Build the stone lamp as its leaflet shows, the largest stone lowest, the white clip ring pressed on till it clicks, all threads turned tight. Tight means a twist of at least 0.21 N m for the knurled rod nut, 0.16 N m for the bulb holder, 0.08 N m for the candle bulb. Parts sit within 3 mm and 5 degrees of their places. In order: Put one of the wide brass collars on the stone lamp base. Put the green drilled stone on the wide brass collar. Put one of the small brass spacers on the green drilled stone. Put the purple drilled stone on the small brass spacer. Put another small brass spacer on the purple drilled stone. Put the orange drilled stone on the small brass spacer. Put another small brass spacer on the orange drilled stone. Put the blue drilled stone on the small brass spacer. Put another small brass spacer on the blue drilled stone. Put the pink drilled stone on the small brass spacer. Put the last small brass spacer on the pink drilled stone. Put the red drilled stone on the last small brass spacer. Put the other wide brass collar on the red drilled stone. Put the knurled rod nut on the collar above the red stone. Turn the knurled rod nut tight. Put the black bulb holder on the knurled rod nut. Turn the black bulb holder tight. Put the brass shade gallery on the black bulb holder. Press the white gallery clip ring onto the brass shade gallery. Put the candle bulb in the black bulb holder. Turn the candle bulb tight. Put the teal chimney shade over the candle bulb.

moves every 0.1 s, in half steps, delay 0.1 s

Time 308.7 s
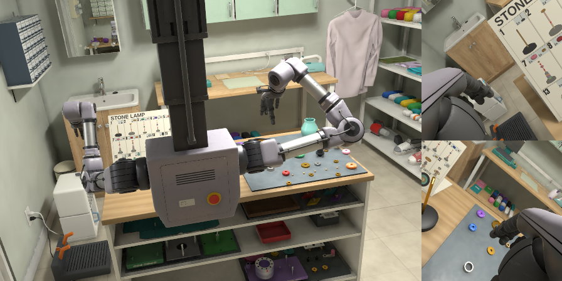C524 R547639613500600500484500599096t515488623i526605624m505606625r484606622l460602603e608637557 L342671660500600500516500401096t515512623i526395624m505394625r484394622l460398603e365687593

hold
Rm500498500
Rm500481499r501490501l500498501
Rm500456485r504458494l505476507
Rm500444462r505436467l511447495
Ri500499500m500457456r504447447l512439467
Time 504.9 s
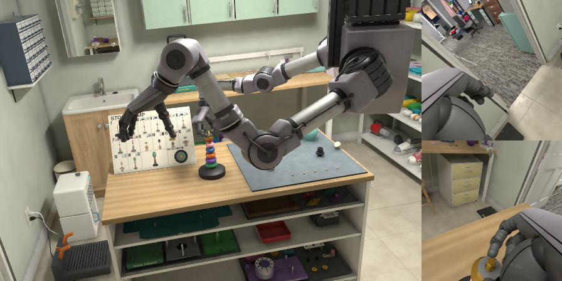C524 R483673655528593475427504432016t515522608i522562610m505543574r489540566l473537559e549608643 L450590473500600500598500480096t515512623i526395624m505394625r484394622l460398603e520606471

hold
R501500502500508500500m500500497r500500497
R501502502500520500500t501512496i499488493m500500497r500500497l500500498
R502502504500532500500t502515494i499485491m500500497l500500498
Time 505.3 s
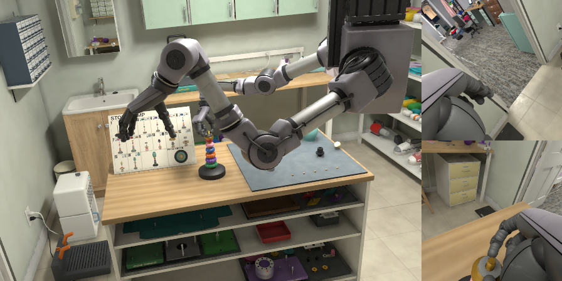C524 R483673656527593474424504435012t515526608i522562610m505544571r489540562l473537556e551610643 L450590473500600500598500480096t515512623i526395624m505394625r484394622l460398603e520606471

R502502504500550500500t503517493i499483489m500500497r500500497l500500498
R503502505500568500500t503518492i499482488m500500497r500501497l500501498
R504502505500580500500m500500497l500501498
R506502504500588500500m500500497r500501497l500501498
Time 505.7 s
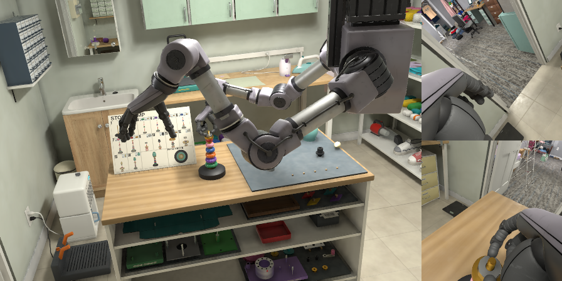C524 R483673656516593466405505470012t514526608i522562610m505544567r488541559l473538554e566628643 L450590473500600500598500480096t515512623i526395624m505394625r484394622l460398603e521606471

R505502502499586503500
R505502502499568503500m500501498r500501498l500501498
R503502501498546501500
R503502501500524500500
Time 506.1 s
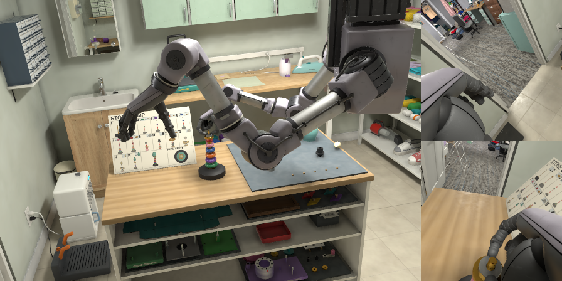C524 R483673656495593463403504523012t513527608i522563610m505544564r488542556l473539552e582642638 L450590473500600500598500480096t515512623i526395624m505394625r484394622l460398603e520606471

hold
hold
R503502501500538500500
R504502500500572500500
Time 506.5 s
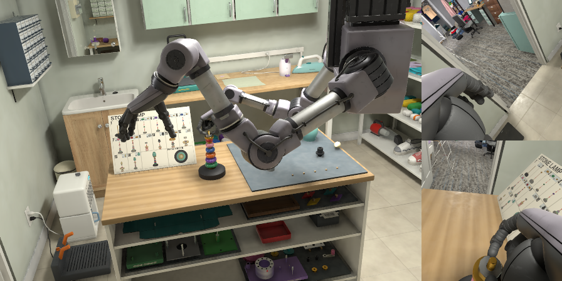C524 R483673656492593463405505532012t513526608i522563610m505545564r488542556l472539551e584644636 L450590473500600500598500480096t515512623i526395624m505394625r484394622l460398603e520606471

R504502500501556502500
R503502501500522500500
Rt507516493i498480487m500500499r500501500l500501500
hold
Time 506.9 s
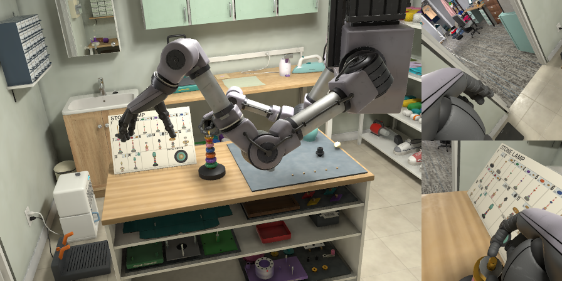C524 R484673656481593467420504560012t512527608i522563610m505545564r488542556l472539551e586648628 L450590473500600500598500480096t515512623i526395624m505394625r484394622l460398603e520606471

R503502501502508499500
R504502500500540500500
R505502497500568500500
R505502497500554500500
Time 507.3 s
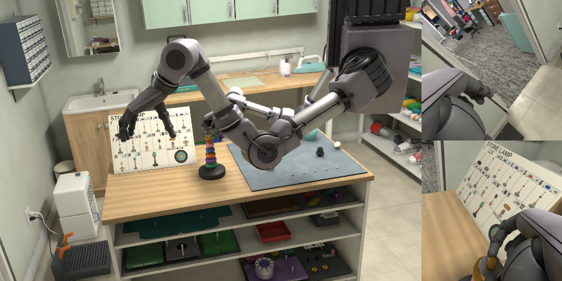C524 R484673656475593471432504573012t513527608i522563610m505545563r488543556l472540551e586649624 L450590473500600500598500480096t515512623i526395624m505394625r484394622l460398603e520606471

hold
hold
hold
R502502499500524500500
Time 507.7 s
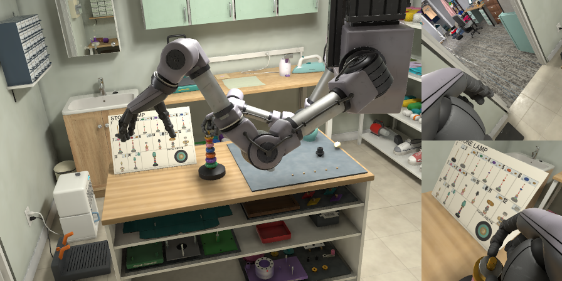C524 R484673656471593476445504583012t512527608i522563611m505545563r488543556l472540551e585650618 L450590473500600500598500480096t515512623i526395624m505394625r484394622l460398603e520606471

R503502496500542500500t508517493i499480486
R503502496500532500500
hold
hold
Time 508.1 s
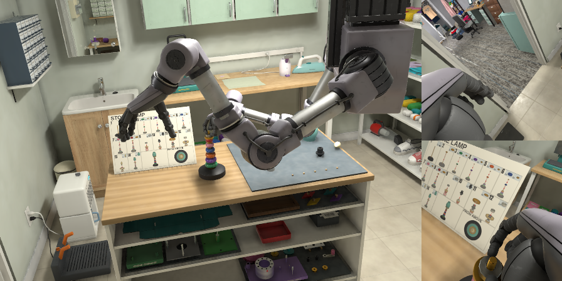C524 R484673656466592482461504592012t513527608i522563611m505545563r488543556l472540551e583649613 L450590473500600500598500480096t515512623i526395624m505394625r484394622l460398603e520606471

R501502497499524498500
R501502497499542498500
R500502496500532500500
R501502497
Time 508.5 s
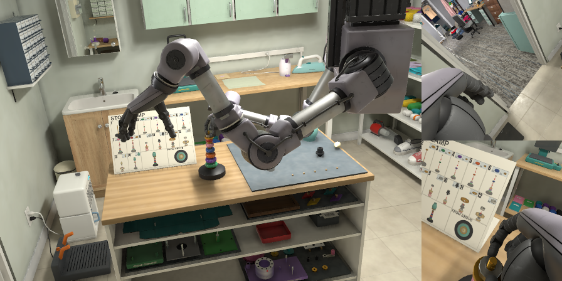C524 R484673656465593488478504597012t513527608i522563611m505545563r488543556l472540551e581649610 L450590473500600500598500480096t515512623i526395624m505394625r484394622l460398603e520606471

R501502497500506500500
hold
hold
R501502497500522500500
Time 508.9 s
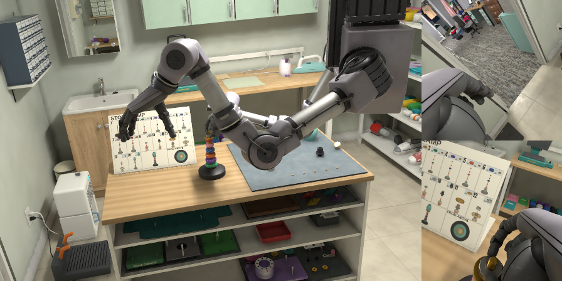C524 R484673656464593489480504598012t513527608i522563611m505545563r488543556l472540551e580648609 L450590473500600500598500480096t515512623i526395624m505394625r484394622l460398603e520606471

R500502496500540500500
R500502496500532500500t509517493
R501502497500516500500
hold
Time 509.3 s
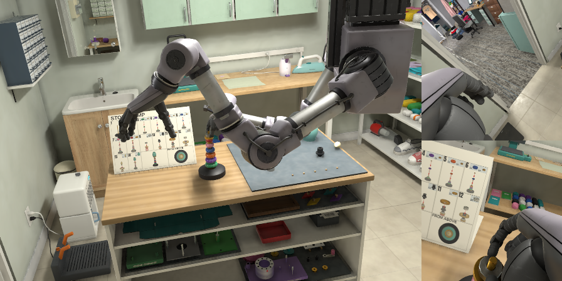C524 R484673656462593496498504600012t512527608i522563611m505545563r488543556l472540551e577647606 L450590473500600500598500480096t515512623i526395624m505394625r484394622l460398603e520606471

hold
R501502497499522498500
R500502496500540500500
R500502496500532500500
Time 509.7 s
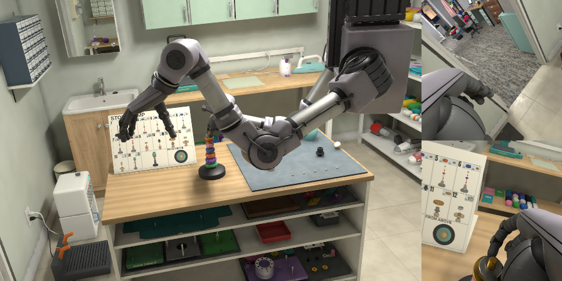C524 R484673656463593499509504600012t513527608i522563610m505545563r488543556l472540551e576646605 L450590473500600500598500480096t515512623i526395624m505394625r484394622l460398603e521606471

hold
R499502498500506500500
Rt510517492i499479485
hold
